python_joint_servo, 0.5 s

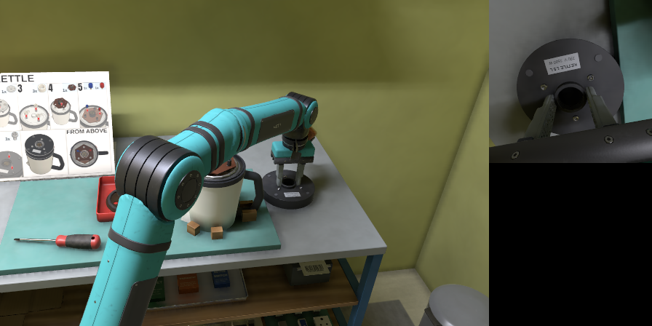R joints 67 25 79 0 76 -42, 387 -770 47, 0 0 -100, 42 91 0, 45. Base. Camera -412 10 811, 67 -51 -54, -57 -82 7
arm.servo_j([1.170, 0.429, 1.382, 0.001, 1.324, -0.740])
arm.gripper.move(0.045)
base.move(0.000, 0.000, 0.000)

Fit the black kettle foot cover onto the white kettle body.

arm.servo_j([1.163, 0.391, 1.281, 0.001, 1.462, -0.733])
arm.gripper.move(0.035)
